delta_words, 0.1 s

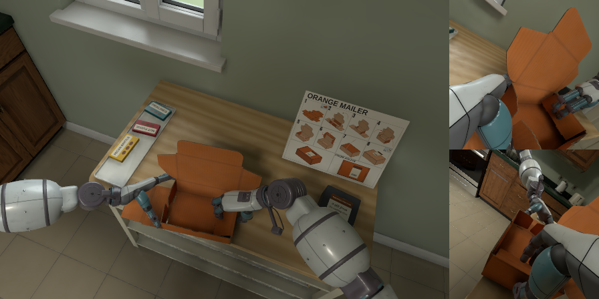R 76 948 385, -9 100 3, -96 -9 25, 45, tips 22 27 153, 30 90 154, 5 95 155. L -123 956 420, 82 38 -43, -44 -6 -90, 119, tips -12 7 146, 27 -160 130, 6 -161 131. Base. Camera 1823, 5 82 57, 100 -6 0

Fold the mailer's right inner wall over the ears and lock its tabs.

R right 3 down 9 tipnear 1 tipright 3 close 3t500504500i500502500m500500500 L right 0t500499500i500500500m500500500 B500500500
